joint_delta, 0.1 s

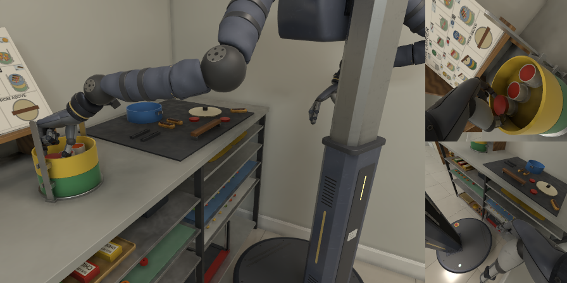R joints -52 30 1 130 49 -63 -34, 118 -201 879, -38 7 -92, 63 74 -21, 96, tips 15 -12 123, 21 106 124, 4 106 125, -13 107 122, -28 104 102. L joints -35 38 42 83 21 -37 12, 239 755 914, -11 35 -93, -77 -62 -14, 26, tips 15 -19 124, 15 -75 125, 7 -45 63, -10 -42 56, -22 -42 51. Torso joints 868. Base. Camera -576 800 1253, 77 -51 -39, -55 -84 0

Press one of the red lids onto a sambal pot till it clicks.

Rt500500500i500500500m500500500r500500500l500500500 L503500497496498502500485t501488498i501512498m500501501r500500500l501501501 B500500500
